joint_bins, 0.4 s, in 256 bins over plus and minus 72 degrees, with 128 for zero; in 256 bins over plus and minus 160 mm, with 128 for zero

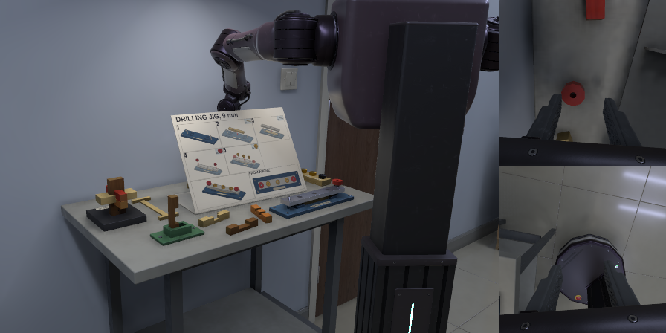R joints 110 69 -124 131 -74 -5 8, 345 -269 1002, 0 0 -100, -63 -78 0, 47. L joints 87 31 -126 47 -59 23 58, 604 367 903, 0 0 -100, -82 -58 0, 47. Torso joints 834. Base. Camera -970 386 1322, 96 -6 -26, -5 -100 2

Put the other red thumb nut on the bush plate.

128 128 128 128 128 128 128 109 125 126 128 125 130 129 128 110 128 128 128 128
